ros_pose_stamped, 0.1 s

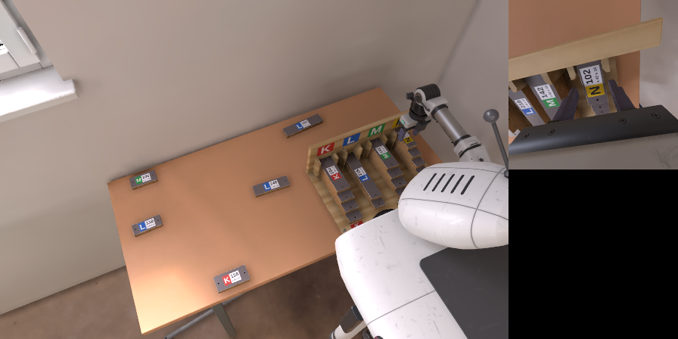R 645 -412 122, 0 0 -100, 1 -100 0, 56. Base. Camera 11 433 1322, 51 -17 -84, -38 -93 -5
pose: {position: {x: 0.6453, y: -0.4122, z: 0.1216}, orientation: {x: -1.000, y: -0.003, z: -0.001, w: 0.000}}
gripper: {position: 0.0560}
base: {forward: 0.0000, left: 0.0000, turn_left: 0.000}

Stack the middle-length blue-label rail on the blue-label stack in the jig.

pose: {position: {x: 0.6569, y: -0.4002, z: 0.1656}, orientation: {x: -1.000, y: 0.029, z: -0.002, w: 0.000}}
